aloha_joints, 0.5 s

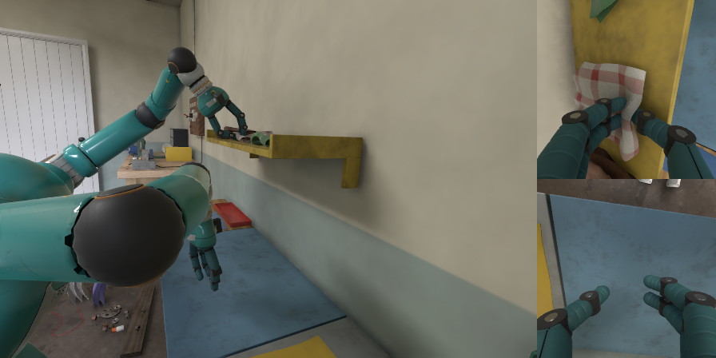R joints 118 77 -74 126 94 -86 -24, 452 -178 89, 14 0 -99, -17 98 -3, 40, tips 0 -29 146, 12 28 147, -12 28 147. L joints 152 46 -69 82 -97 100 -113, 580 15 412, 66 -1 -75, -75 1 -66, 0, tips 0 9 146, 12 -7 147, -12 -8 147. Torso joints 340. Base. Camera 335 -725 427, 42 89 -18, 91 -42 4
[2.655, 0.799, -1.208, 1.429, -1.701, 1.739, -1.977, 0.00, 0.000, 0.009, 0.146, 0.012, -0.007, 0.147, -0.012, -0.008, 0.147, 2.057, 1.346, -1.287, 2.206, 1.646, -1.506, -0.410, 0.32, 0.000, -0.029, 0.146, 0.012, 0.028, 0.147, -0.012, 0.028, 0.147, 0.340, 0.000, 0.000, 0.000]

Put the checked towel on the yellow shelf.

[2.671, 0.790, -1.204, 1.397, -1.694, 1.750, -1.997, 0.25, 0.000, 0.026, 0.145, 0.012, -0.025, 0.146, -0.012, -0.026, 0.146, 2.057, 1.346, -1.287, 2.207, 1.646, -1.506, -0.410, 0.32, 0.000, -0.029, 0.146, 0.012, 0.028, 0.146, -0.012, 0.028, 0.147, 0.340, 0.000, 0.000, 0.000]
